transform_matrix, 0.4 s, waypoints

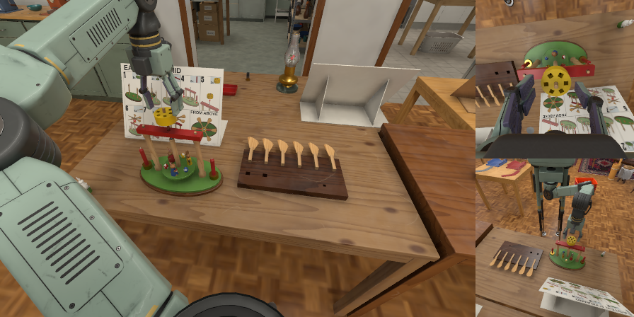R 776 139 290, 0 0 -100, 36 93 0, 72. Base. Camera 238 -8 592, 72 -7 -69, -10 -99 0
matrix: -0.933 0.359 0.001 0.776 0.359 0.933 -0.002 0.139 -0.002 -0.001 -1.000 0.290; gripper: 0.072
base: 0.000 0.000 0.000

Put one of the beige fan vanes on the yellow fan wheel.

matrix: -0.518 0.855 0.000 0.784 0.855 0.518 -0.003 0.107 -0.003 -0.001 -1.000 0.295; gripper: 0.030
